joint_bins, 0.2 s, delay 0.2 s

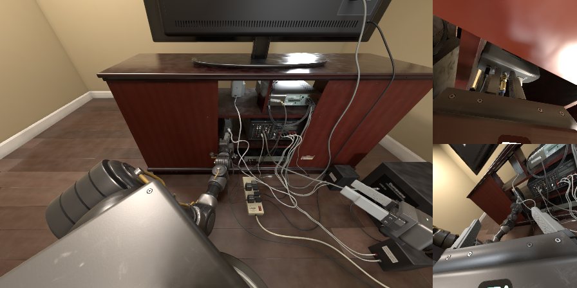R joints 37 26 -16 123 -62 -1 -85, 493 -47 489, 25 97 -7, 87 -25 -43, 110. L joints 19 -3 27 76 9 7 93, 668 514 248, 81 57 12, -23 13 96, 18. Torso joints 227. Head 45 41. Camera 110 59 812, 53 53 -66, 70 -71 0

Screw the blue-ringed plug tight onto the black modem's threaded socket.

128 128 128 128 128 128 128 255 133 128 133 116 124 146 141 42 128 128 128
